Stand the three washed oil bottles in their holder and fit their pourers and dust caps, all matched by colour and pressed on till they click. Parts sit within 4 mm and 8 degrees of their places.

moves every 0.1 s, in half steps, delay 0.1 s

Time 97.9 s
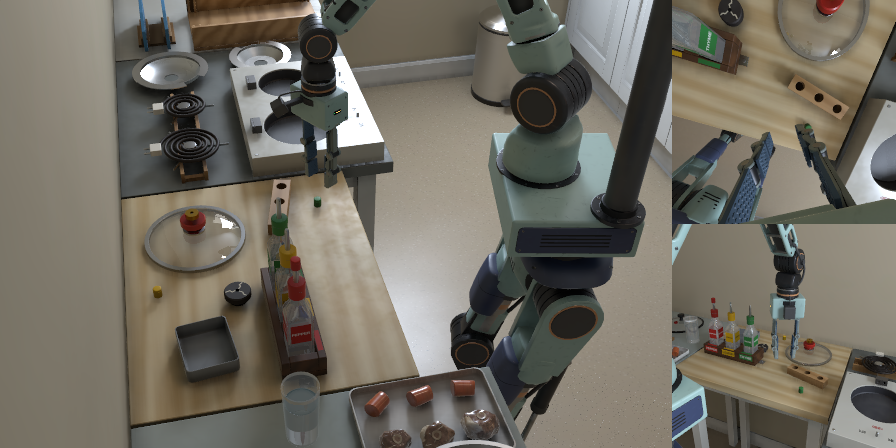C539 R492745591501600500432501573042e552611592

R487568571500508500500
R492570550502508502500
R496564527502506502500
R498542511502504502500
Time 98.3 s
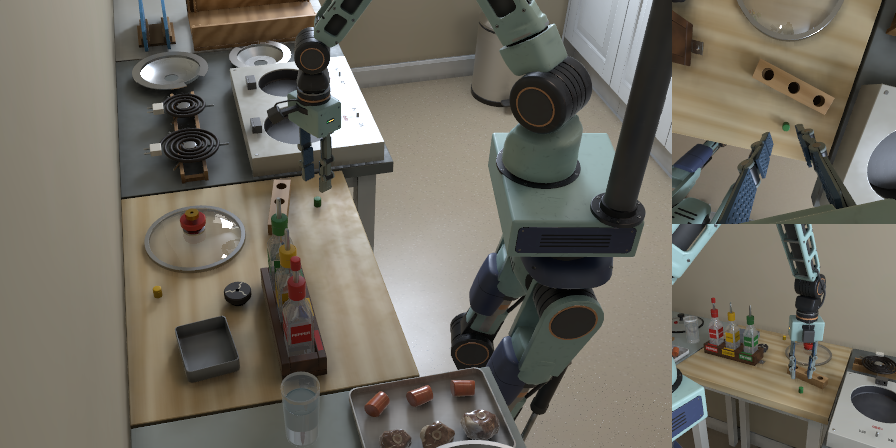C539 R491760603501600500436501577042e544620600

R499520504
R500506500
hold
R500500498
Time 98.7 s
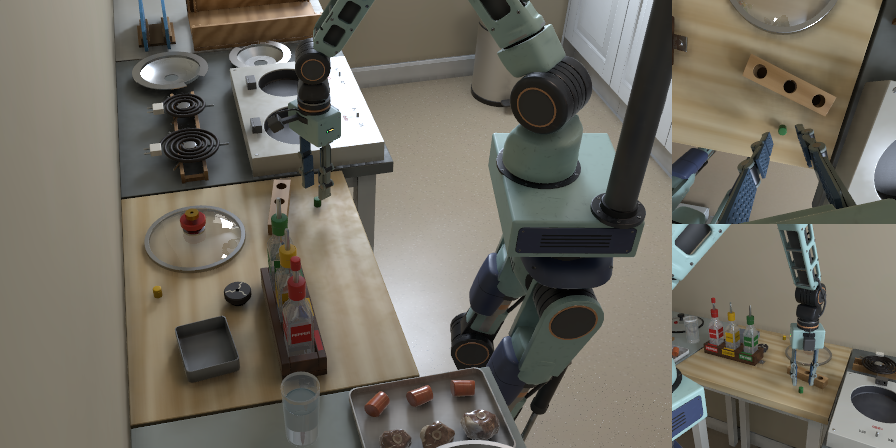C539 R491763603501600500437500577042e542622600

hold
R500502500
R502518500
R504540497
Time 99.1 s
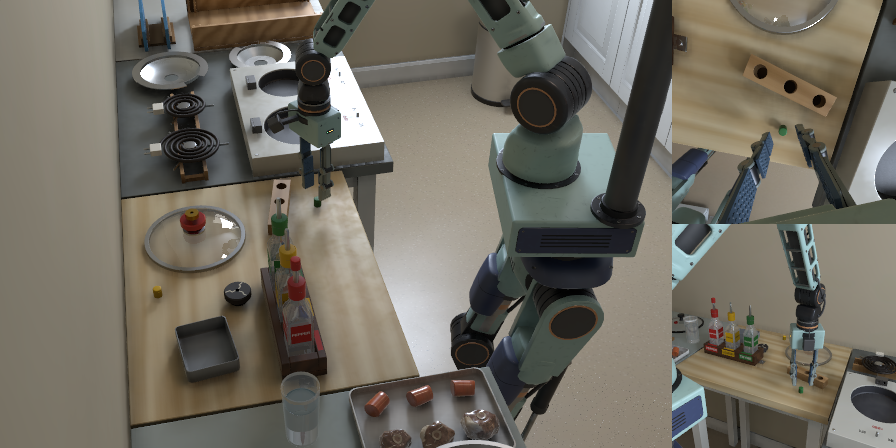C539 R491764603501600500437500577042e541622600

R504538499500502500500
R502522500
hold
R500502500
